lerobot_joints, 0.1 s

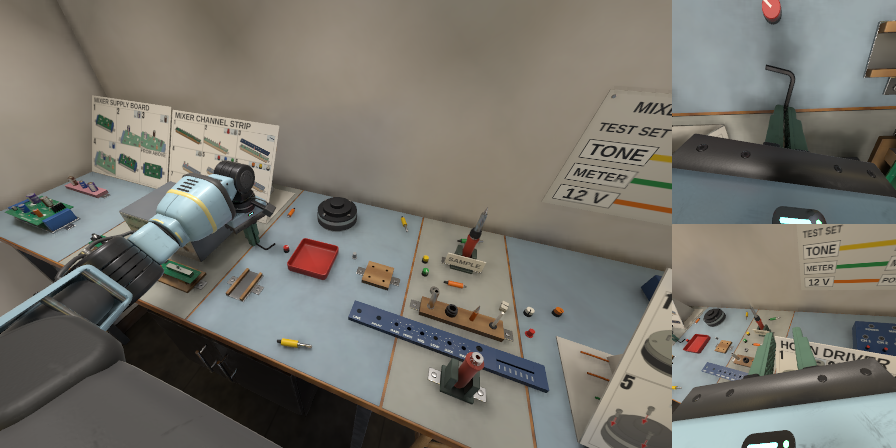R joints 82 91 -45 130 73 -40 -152, 499 -345 334, 84 33 -42, 37 -93 2, 25. L joints 76 40 -37 56 54 -95 77, 588 460 12, 0 -2 -100, -97 26 0, 4. Torso joints 450. Base. Head 22 40. Camera 166 32 535, 71 29 -64, 37 -93 0
{"right_j1.pos": 81.6, "right_j2.pos": 90.7, "right_j3.pos": -45.5, "right_j4.pos": 129.8, "right_j5.pos": 73.1, "right_j6.pos": -40.4, "right_j7.pos": -151.9, "right_grip.pos": 23, "left_j1.pos": 75.5, "left_j2.pos": 39.7, "left_j3.pos": -37.4, "left_j4.pos": 56.0, "left_j5.pos": 53.8, "left_j6.pos": -95.5, "left_j7.pos": 76.8, "left_grip.pos": 4, "t1.pos": 450.2, "forward.pos": 0.0, "left.pos": 0.0, "turn_left.pos": 0.0, "pan.pos": 21.9, "tilt.pos": 39.9}

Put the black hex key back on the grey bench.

{"right_j1.pos": 81.7, "right_j2.pos": 90.6, "right_j3.pos": -45.4, "right_j4.pos": 129.7, "right_j5.pos": 73.1, "right_j6.pos": -40.4, "right_j7.pos": -151.9, "right_grip.pos": 23, "left_j1.pos": 75.5, "left_j2.pos": 39.6, "left_j3.pos": -37.4, "left_j4.pos": 56.1, "left_j5.pos": 53.8, "left_j6.pos": -95.5, "left_j7.pos": 77.0, "left_grip.pos": 19, "t1.pos": 450.1, "forward.pos": 0.1, "left.pos": 0.1, "turn_left.pos": 0.0, "pan.pos": 21.8, "tilt.pos": 39.9}
